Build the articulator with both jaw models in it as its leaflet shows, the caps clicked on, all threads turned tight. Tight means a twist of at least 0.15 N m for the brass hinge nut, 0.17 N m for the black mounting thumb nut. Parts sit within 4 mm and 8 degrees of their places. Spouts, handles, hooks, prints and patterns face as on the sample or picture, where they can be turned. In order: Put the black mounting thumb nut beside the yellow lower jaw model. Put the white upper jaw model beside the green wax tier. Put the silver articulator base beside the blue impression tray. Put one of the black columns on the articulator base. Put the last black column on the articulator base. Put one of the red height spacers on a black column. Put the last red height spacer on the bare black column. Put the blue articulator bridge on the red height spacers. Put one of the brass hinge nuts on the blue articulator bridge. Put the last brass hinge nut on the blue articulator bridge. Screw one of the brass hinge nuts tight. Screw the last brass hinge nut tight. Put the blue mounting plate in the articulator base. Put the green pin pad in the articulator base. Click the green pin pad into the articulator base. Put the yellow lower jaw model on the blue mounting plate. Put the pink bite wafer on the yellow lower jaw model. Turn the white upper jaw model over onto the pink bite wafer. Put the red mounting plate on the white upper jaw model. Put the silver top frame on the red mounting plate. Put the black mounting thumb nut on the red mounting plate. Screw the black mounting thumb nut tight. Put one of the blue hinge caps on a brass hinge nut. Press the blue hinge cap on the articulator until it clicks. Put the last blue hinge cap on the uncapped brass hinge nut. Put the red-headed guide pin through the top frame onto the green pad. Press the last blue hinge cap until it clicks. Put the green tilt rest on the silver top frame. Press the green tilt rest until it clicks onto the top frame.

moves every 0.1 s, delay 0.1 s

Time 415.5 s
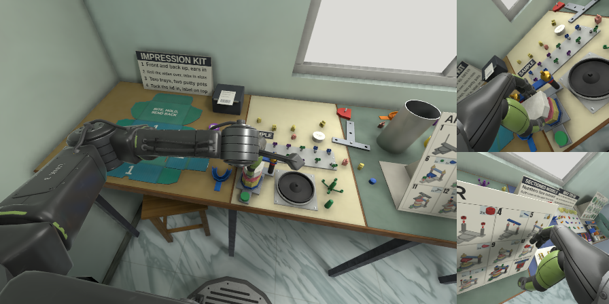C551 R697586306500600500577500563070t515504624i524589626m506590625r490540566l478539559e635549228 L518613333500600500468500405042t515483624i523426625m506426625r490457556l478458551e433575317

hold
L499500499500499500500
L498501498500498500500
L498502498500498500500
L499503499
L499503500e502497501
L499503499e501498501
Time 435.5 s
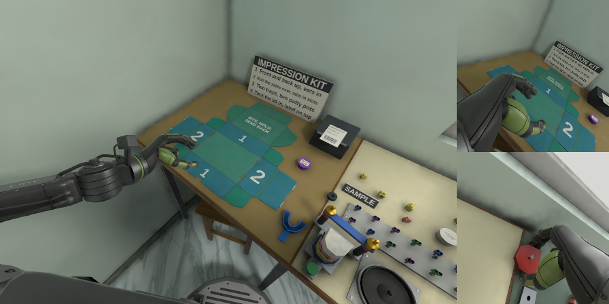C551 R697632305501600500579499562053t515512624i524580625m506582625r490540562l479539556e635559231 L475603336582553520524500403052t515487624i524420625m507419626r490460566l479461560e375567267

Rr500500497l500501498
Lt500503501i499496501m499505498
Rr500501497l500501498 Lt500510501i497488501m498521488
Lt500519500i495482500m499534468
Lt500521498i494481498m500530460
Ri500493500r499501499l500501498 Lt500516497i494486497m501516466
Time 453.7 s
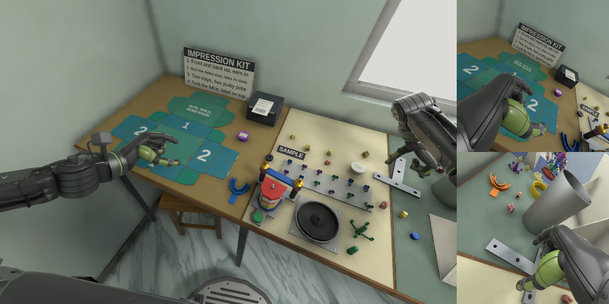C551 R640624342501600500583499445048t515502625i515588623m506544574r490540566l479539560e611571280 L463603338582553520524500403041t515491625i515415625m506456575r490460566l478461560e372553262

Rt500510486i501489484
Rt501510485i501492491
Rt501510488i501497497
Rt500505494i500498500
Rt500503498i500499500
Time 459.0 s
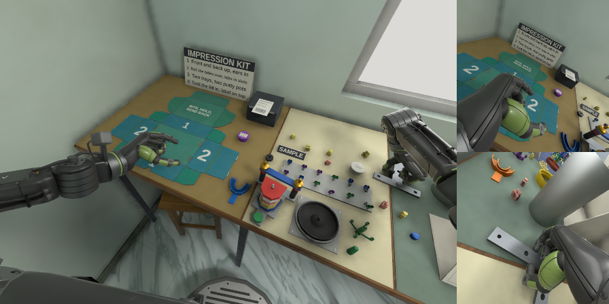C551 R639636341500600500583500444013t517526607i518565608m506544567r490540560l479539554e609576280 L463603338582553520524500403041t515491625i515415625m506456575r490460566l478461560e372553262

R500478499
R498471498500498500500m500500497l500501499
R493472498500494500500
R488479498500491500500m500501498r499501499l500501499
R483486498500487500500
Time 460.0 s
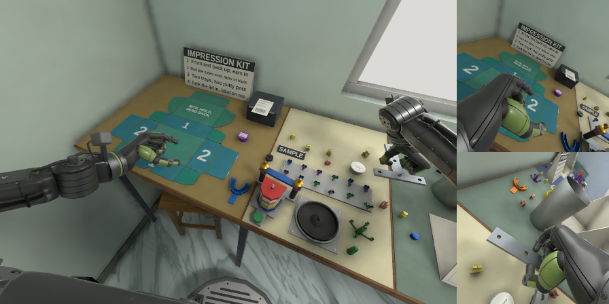C551 R627621340501600500597500476013t517526607i518565608m506545562r490542556l478542551e618572271 L463603338582553520524500403041t515491625i515415625m506456575r490460566l478461560e371553262

R478493498500482501500
R478493498500482501500
R478493498500482500500
R477493498500481500500
R477494498500481501500
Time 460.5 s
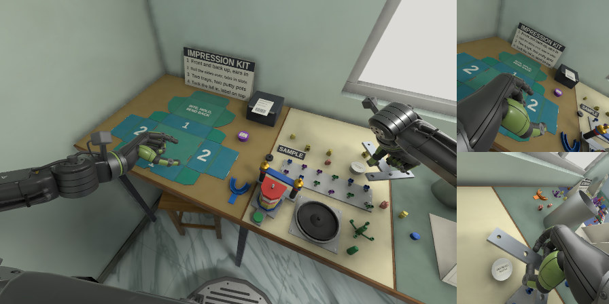C551 R614618339500600500599500511013t517526607i518565608m506545562r490543556l478542551e621571267 L463602338582553520524500403041t515491625i515415625m506456575r490460566l478461560e371553262

R478494498500482501500
R478493498501482500500
R478493498501481500500
R478493498500481500500e503494497
R477493499500481501500
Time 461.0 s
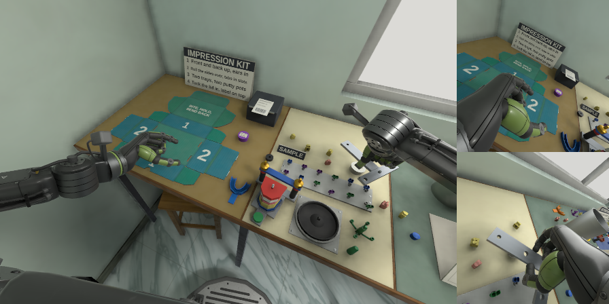C551 R601615339500600501587500549013t517526607i518565608m506545562r490543556l478542551e624569264 L463603338582553520524500403041t515491625i515415625m506456575r490460566l478461560e372553262

R477493499500482501500
R478494498500482500500
R478493498500481500500
R478493498500481500500
R478493498500482501500
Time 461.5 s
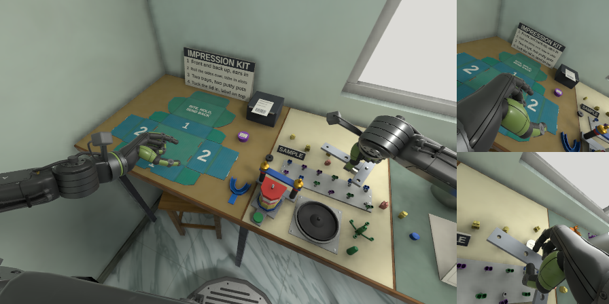C551 R589613338500600500567500574013t517526607i518565608m506545562r490543556l478542551e624569263 L463603338582553520524500403041t515491625i515415625m506456575r490460566l478461560e372554262

R478493497500482501500
R479493496501481500500
R479493494501481500500
R479494492500482501500e503496497
R479494492500482501500e503494498
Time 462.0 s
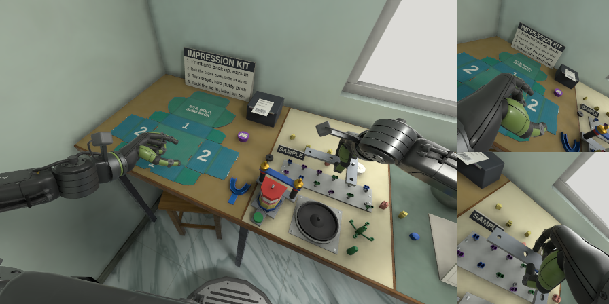C551 R577610337500600500537500593013t517526607i518565608m506545562r490543556l478542551e625568262 L463603338582553520524500403041t515491625i515415625m506456575r490460566l478461560e372553262

R479494491500481500500
R479493491500481500500
R479493491500482501500
R479494491500482501500
R480494492500482500500
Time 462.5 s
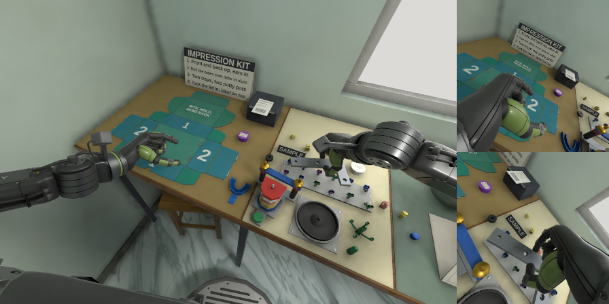C551 R565608332499600500503500600013t517526607i518565608m506545562r490543556l478542551e626566261 L463603338582553520524500403041t515491625i515415625m506456575r490460566l478461560e372553262

R479494492500481500500
R479494491500481501500
R479494491500481501500
R479493491500482500500
R479494491500482500500
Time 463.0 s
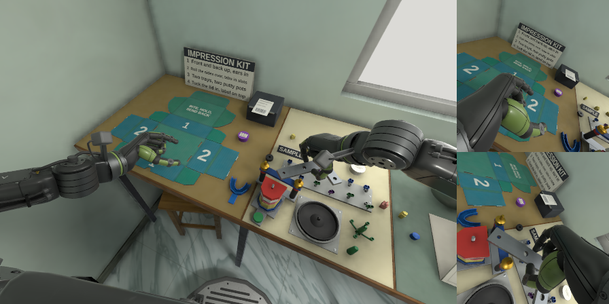C551 R553605328499600499464501593013t517526607i518565608m506545562r490543556l478542551e625565263 L463603338582553520524500403041t515491625i515415625m506456575r490460566l478461560e372553262

R479494491500481501500
R480494491500481501500e496496508
R480494492500482500500e496496510
R479494492500482500500e494498512
R479494491500482500500e493500512
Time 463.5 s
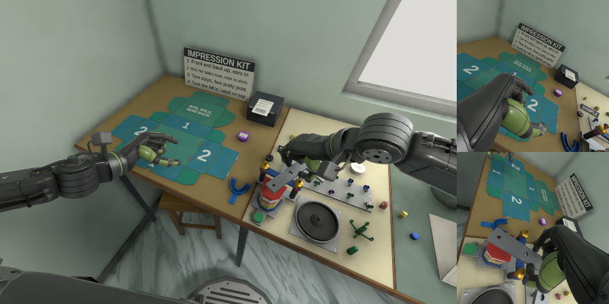C551 R542603324500600499437501578013t517526607i518565608m506545562r490543556l478542551e623564267 L463603338582553520524500403041t515491625i515415625m506456575r490460566l478461560e372553262

R481495491500482500500e493500511
R485501493500486501500e494502508
R489506495500490501500
R495508497
R499507498500498500500
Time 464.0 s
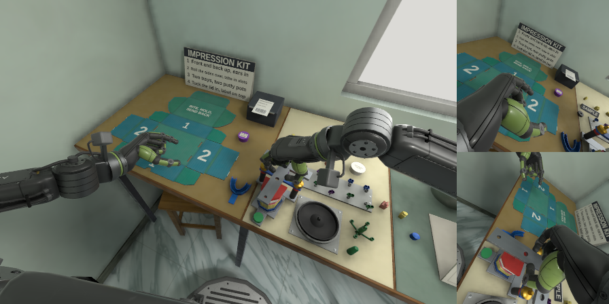C551 R533603320500600499417500556013t517526607i518565608m506545562r490543556l478542551e620565272 L463603338582553520524500403041t515491625i515415625m506456575r490460566l478461560e372553262

R500504498
hold
hold
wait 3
R502498499
hold
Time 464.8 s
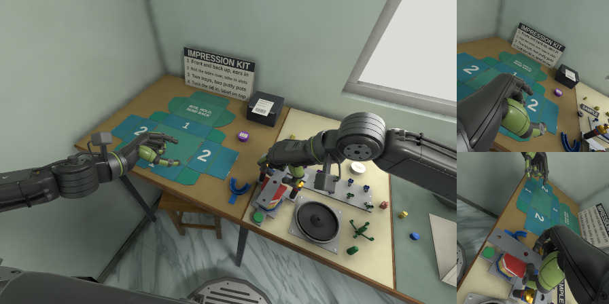C551 R533606320500600498416501555013t517526607i518565608m506545562r490543556l478542551e619566272 L463603338582553520524500403041t515491625i515415625m506456575r490460566l478461560e372553262

hold
hold
R500499500500501499500
R500501501500502498500
R500502501501502497500
R501503500
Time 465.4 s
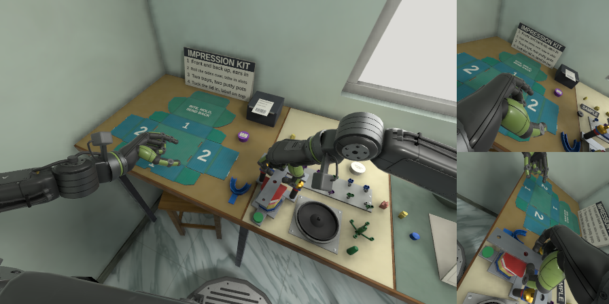C551 R533607320502600498418502557013t517526607i518565608m506545562r490543556l478542551e619566273 L463603338582553520524500403041t515491625i515415625m506456575r490460566l478461560e372553262

R500503498500500500500
R500503498
R501503499
R501503499
R501503499
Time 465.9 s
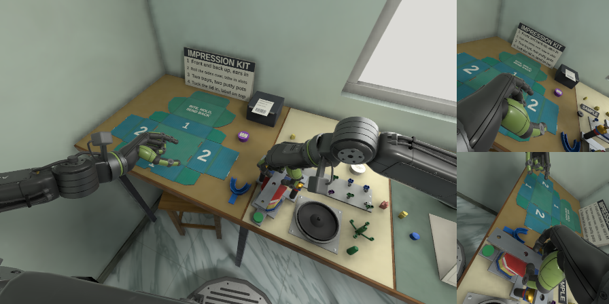C551 R533609320502600499418503557013t517526607i518565608m506545562r490543556l478542551e618567273 L463603338582553520524500403041t515491625i515415625m506456575r490460566l478461560e372553262

R501502499
R501503499
R500503499
R500503499
R500503499
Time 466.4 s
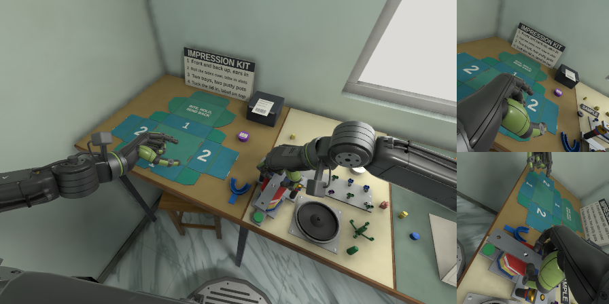C551 R533612321502600499418503557013t517526607i518565608m506545562r490543556l478542551e618569273 L463603338582553520524500403041t515491625i515415625m506456575r490460566l478461560e372553262

R501502499
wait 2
R501500498t500506497i501494497
Rt501500500i500499500
Rt500498500i500502500
Rt500495501i500504500
Rt499494500i499507500m500499503r500499502l500499501
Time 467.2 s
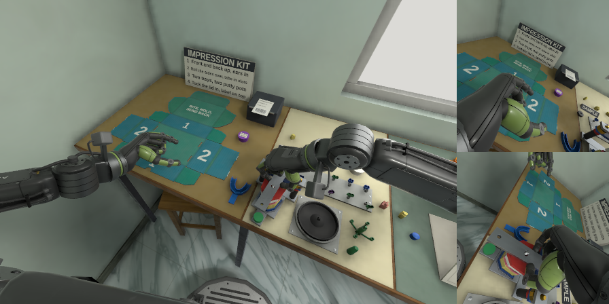C551 R533613320502600499418503557015t517525607i518567609m506545562r490543556l478542551e618569272 L463603338582553520524500403041t515491625i515415625m506456575r490460566l478461560e372553262

R500499499t499496499i499506499m500499506r500497503l501497503
Rt499500499i499503499r500498506l500499504
Rt500502499i500500499m500500506r500499504l500499503
R501496499i500499500m500500506r500500503l500499506
R501491499m500500505r500500502
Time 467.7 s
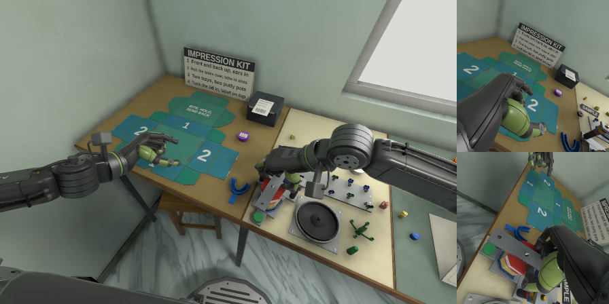C551 R533613320502600499418503557021t517522607i517572608m506543570r490540561l478540555e618569273 L463603338582553520524500403041t515491625i515415625m506456575r490460566l478461560e372553262

R501486502500501500500r500500502
R502481506500503500500r500500502
R503483514500507500500m500500501r500500502l501500501
R504489525501512500500r500500502
R505495533501516501500r500500502
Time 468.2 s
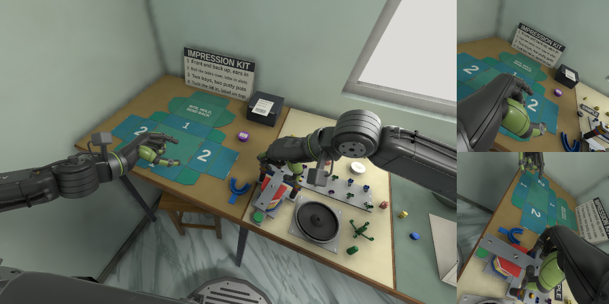C551 R533606324502600499421503561020t517523606i517572608m506543574r490540564l478539559e618566275 L463603338582553520524500403041t515491625i515415625m506456575r490460566l478461560e372553262

R505497536501518501500
R505500536501519500500e489497514
R505504534501519500500e487500514
R505511530501518500500e487507511
R505520525501518500500e487512508
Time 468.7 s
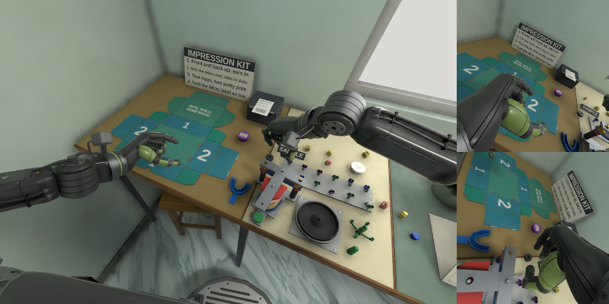C551 R536606345501600499448502586020t517523606i517572608m506543574r490540566l479539560e610567283 L463603338582553520524500403041t515491625i515415625m506456575r490460566l478461560e372553262

R505527522501518500500e487514507
R504528519501517500500
R502525514501514500500
R502517510501510500500
R502509505501506500500
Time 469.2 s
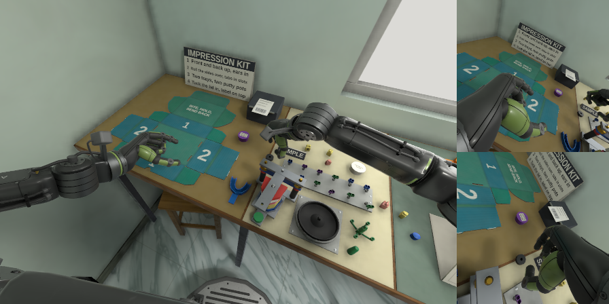C551 R537620356501600499476501597020t517523606i517572608m506543574r490540566l479539560e603574285 L463603338582553520524500403041t515491625i515415625m506456575r490460566l478461560e372553261

R501502501
hold
hold
Rt500499501i500501502m500500501
Rt501495508i500508510m500501511
Rt502483517i501521517m499515535
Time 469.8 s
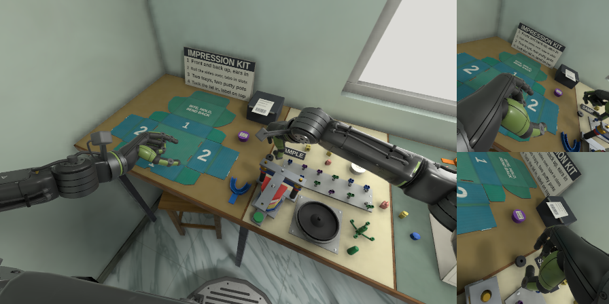C551 R537621357501600500479500598020t517522607i517572609m506543575r490540566l479539560e603574286 L463603338582553520524500403041t515491625i515415625m506456575r490460566l478461560e372553262

R501499499t500472516i503529514m499537547
Rt500471508i506524506m500558538
Rt497482501i503512500m501549517
Rt498492499i504504499m501529502
Rt498497499m501511499
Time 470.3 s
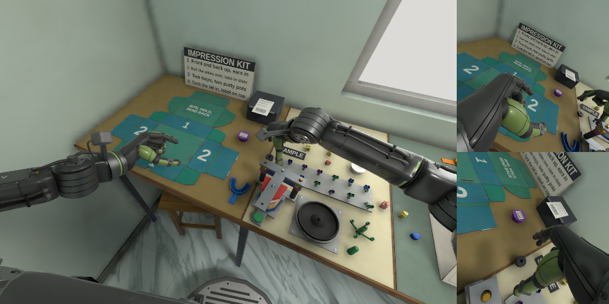C551 R537621357501600500479500598096t516489623i521605625m506602626r490540566l479539560e603574286 L463603338582553520524500403041t515491625i515415625m506456575r490460566l478461560e372553262

hold
hold
Rt500514501i500488501m500488500
Rt500516502m500488500
Ri500487500m500489500
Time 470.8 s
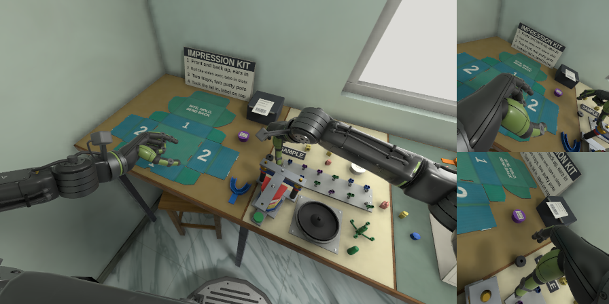C551 R537621357501600500479500598084t515497625i523596626m506597625r490540566l479539560e603574286 L463603338582553520524500403041t515491625i515415625m506456575r490460566l478461560e372553262

Ri500489500m500488500
Rt500502498i500488500m500488500
Rt500507499i500487500m500488500
Rt500510500i500488500m500488500
Rt500511500i500495500m500489500
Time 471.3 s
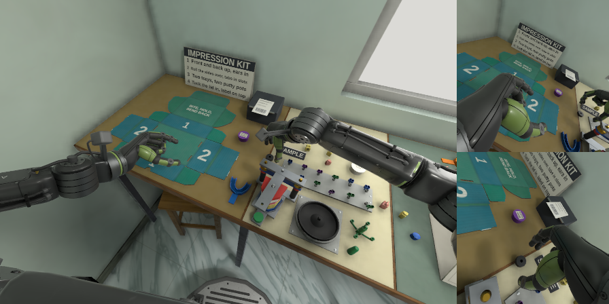C551 R537621357501600500479500598058t515508625i523580625m506582626r490540566l479539560e603574286 L463603338582553520524500403041t515491625i515415625m506456575r490460566l478461560e372553262

Rt500511500i500495500m500495500
Rt500499500i500499500
Rt500503499i500494499m500497499r500500499l500500499
Rt500500499i501500500m500499500r500500501l500501500
Rt500506499i500498500m500497499r500500499l500500499
Rt500504500i500501500m500500501r500500501l500500501
Ri500499500m500498500l501500500
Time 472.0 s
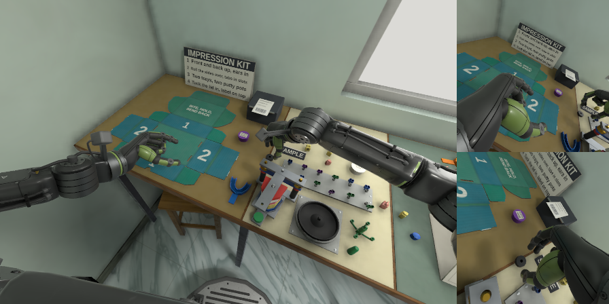C551 R537621357501600500479500598040t515518624i524573625m506573625r490540566l479539559e603574286 L463603338582553520524500403041t515491625i515415625m506456575r490460566l478461560e372553262

Rm500501500l500500501
Rt500502500i500498500m500498499r500500499l500500499
Rt499500500i500500501m500501500r499500500l499500500
Ri500501500l501500500
Rt500499500i500501500r500500501l501500500
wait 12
R501501499
R500505499
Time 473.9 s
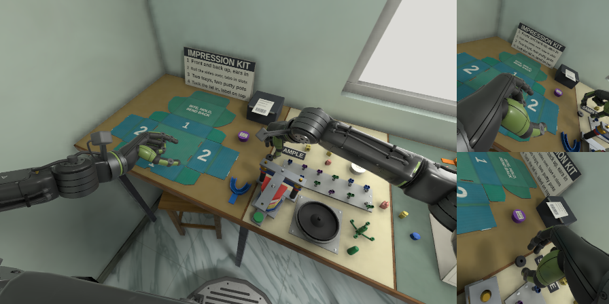C551 R537621357501600500479500598036t515521624i524572625m506573625r490540566l479539560e603574286 L463603338582553520524500403041t515491625i515415625m506456575r490460566l478461560e372553262

R500511499
R500517500501501500500
R500518500
R500515499
R500510499
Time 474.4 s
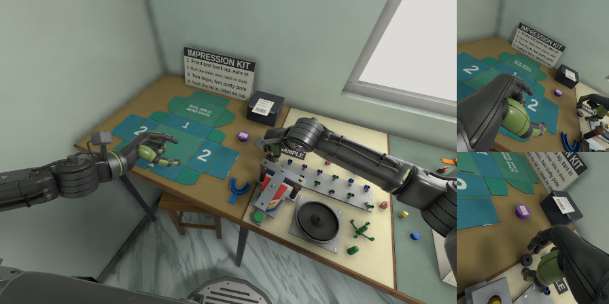C551 R537629358501600501480500598036t515521624i524572625m506573625r490540566l479539560e602578285 L463603338582553520524500403041t515491625i515415625m506456575r490460566l478461560e372553262

R500505499
hold
R501500499
Rt500504500i500495500m500495500
hold
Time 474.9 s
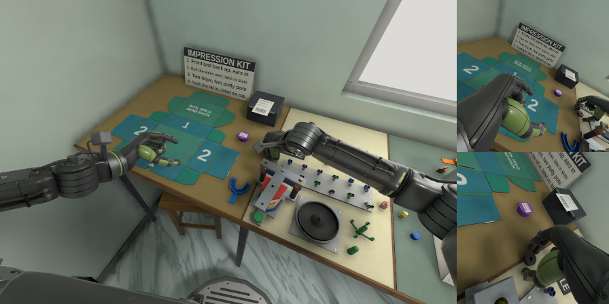C551 R537632358501600501480499598036t515521624i524572625m506573625r490540566l479539560e601580284 L463603338582553520524500403041t515491625i515415625m506456575r490460566l478461560e372553262

Ri500495500m500495500
Rt500503500i500495500m500495500
Rt500503500i500495500m500495500
Rt500503500i500495500m500495500
Rt500503500i500495500m500495500
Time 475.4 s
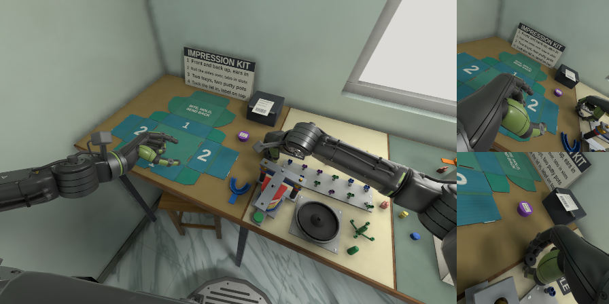C551 R537632358501600501480499598023t515526624i524564625m506564625r490540566l479539560e601580284 L463603338582553520524500403041t515491625i515415625m506456575r490460566l478461560e372553262

Rt500499500i500499500m500495500
Rt500501500i500499500m500499500
Rt500506499i499497499m500499499r500500499
Rt501511497i499495498m500498498r500500497l500500498
Rt500507499i499497499m500498499
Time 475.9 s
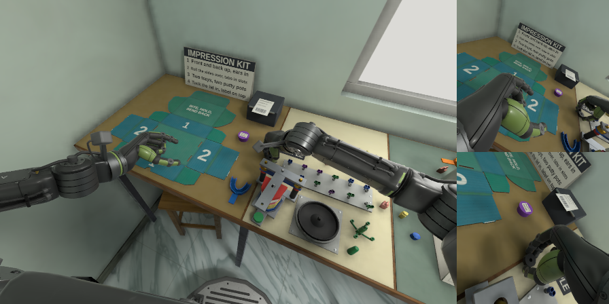C551 R537632358501600501480499598020t515527624i524562626m506562625r490540566l479539559e601580284 L463603338582553520524500403041t515491625i515415625m506456575r490460566l478461560e372553262

Rt501507499i500496499m500497499r500500497l501500497
Rr500500497
Rt501509498i499494498m500495498r500500497l501501497
Rr500500497
Rr500500497l500500498
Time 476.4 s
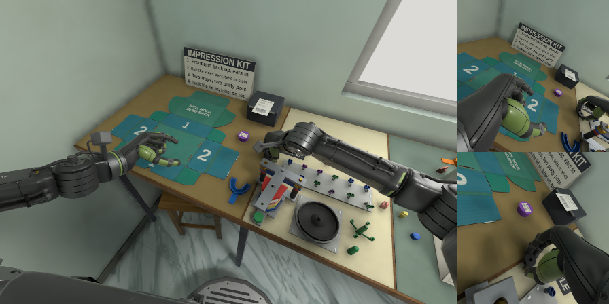C551 R537632358501600501480499598019t515527624i524562625m506561625r490540561l479540555e601580284 L463603338582553520524500403041t515491625i515415625m506456575r490460566l478461560e372553262

R500498499t501510498i499494499r500500497l500500498
R500494499l500500498
R501487499r500501498l500501498
R501479498500499501500t501511497
R500473498l500501499e504485504
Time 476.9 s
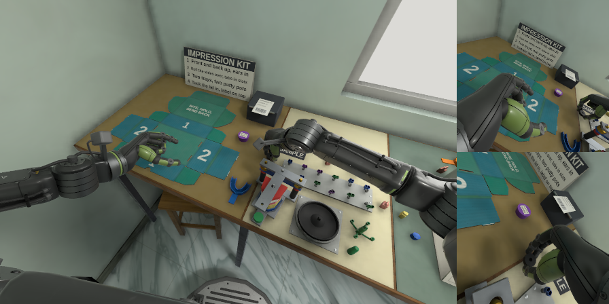C551 R537628358500600501480499598019t515527625i524562626m506561625r491540558l479540552e602579285 L463603338582553520524500403041t515491625i515415625m506456575r490460566l478461560e372553262

R499473497500495500500r499501499l500501499
R497476495500491500500m500495498
R496481493500487500500t501511497r499501499l500501499
R494485491500483500500
R494487491500481500500t501512497i499493497r500502499
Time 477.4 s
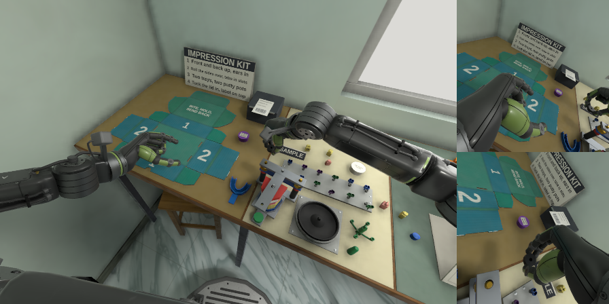C551 R535616355500600501461500592019t515528624i524562626m507561625r490541556l478542551e605571285 L463603338582553520524500403041t515491625i515415625m506456575r490460566l478461560e372553262

R494487491500482501500
R494487491500482501500i499493498
R493488490500481500500
R494487491500482500500
R494487491500482500500
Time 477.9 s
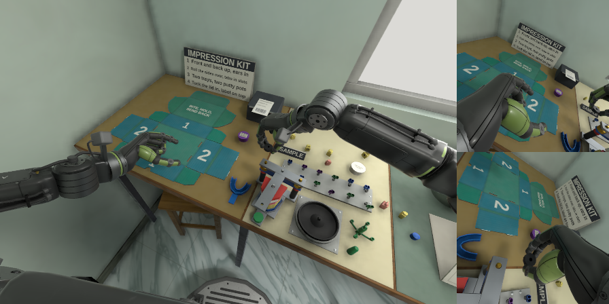C551 R531610351500600501434499575018t515528624i524562626m507561625r490543556l478542551e607568285 L463603338582553520524500403041t515491625i515415625m506456575r490460566l478461560e372553262

R494488491499482500500
R493487491499482500500
R493487490500481501500
R494488490500481501500
R494488491500482500500
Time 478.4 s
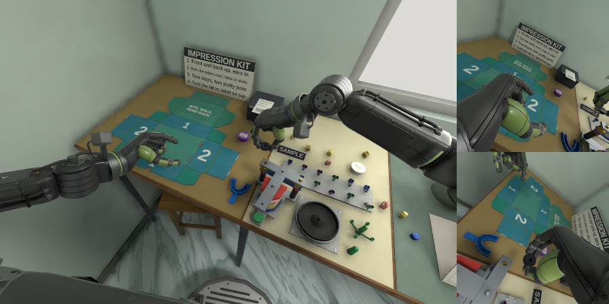C551 R527603346499600500412500548018t515528624i524562626m507561625r490543556l478542551e605566287 L463603338582553520524500403041t515491625i515415625m506456575r490460566l478461560e372553262

R494487491500482500500e493494507
R493487490500481500500e493493507
R494487491500482500500
R494488491500482500500
R494487491500482500500
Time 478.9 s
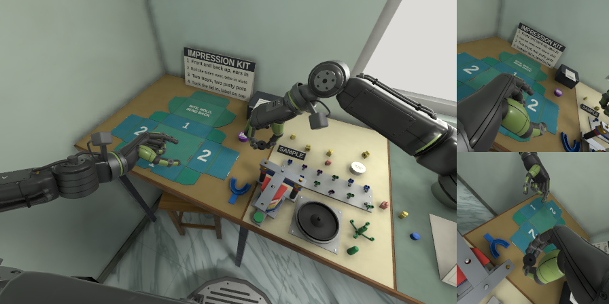C551 R523597342500600500401500515018t515528624i524562626m507561625r490543556l478542551e602563290 L463603338582553520524500403041t515491625i515415625m506456575r490460566l478461560e372553262

R494487490500482500500
R493487490500481500500
R494488491500482500500
R494490491500483500500
R495497493500487500500
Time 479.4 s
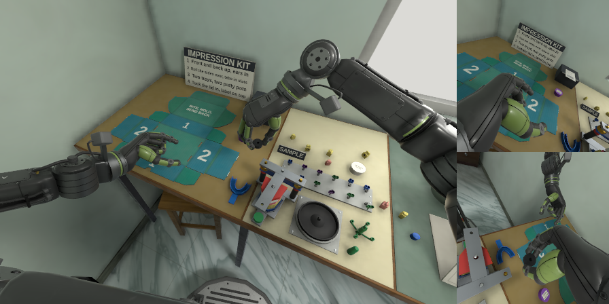C551 R519591337500600500402500481018t515528624i524562626m507561625r490543556l478542551e595561295 L463603338582553520524500403041t515491625i515415625m506456575r490460566l478461560e372553262

R497503495500491500500
R500507496499495500500
R501507498
R501504499500500500500
hold
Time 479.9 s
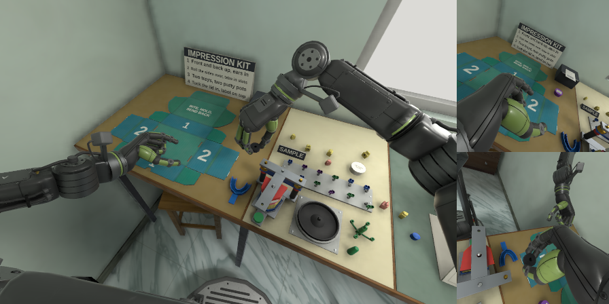C551 R518593336500600499405500469018t515528624i524562626m507561625r490543556l478542551e592562296 L463603338582553520524500403041t515491625i515415625m506456575r490460566l478461560e372553262

hold
hold
B498494507
B495483518
R503499497 B493471531
B490461542
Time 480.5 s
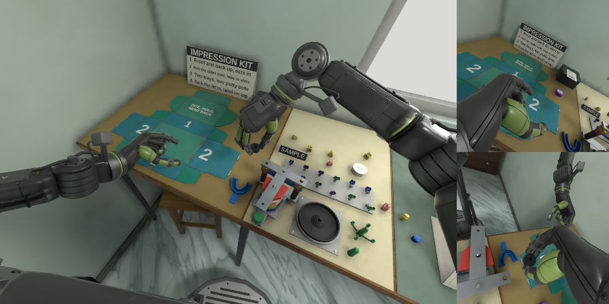C551 R519593335501600499405500469018t515528624i524562626m507561625r490543556l478542551e595562295 L464603337583553520524499403041t515491625i515415625m506456575r490460566l478461560e375553258

B488452552
B487445559
B486440564
B486438567
B486438567
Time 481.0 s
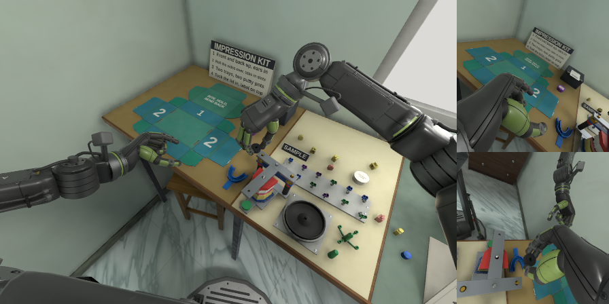C551 R519593336500600499405500469018t515528624i524562626m507561625r490543556l478542551e594562297 L464603337582553520524500403041t515491625i515415625m506456575r490460566l478461560e375554257

B487440564
B487445560
B489452552
B490461543
B493471531
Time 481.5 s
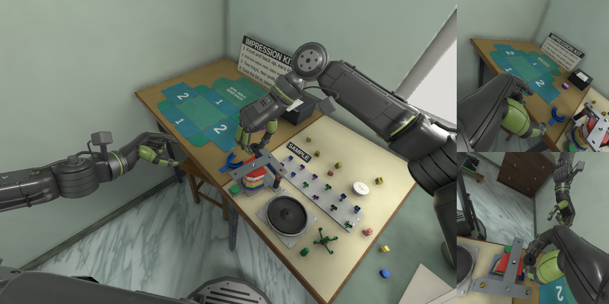C550 R518593336500600499405500469018t515528624i524562626m507561625r490543556l478542551e591562298 L463603338582553520524500403041t515491625i515415625m506456575r490460566l478461560e372554260

B495483519
hold
hold
hold
Rt502512497m499496499
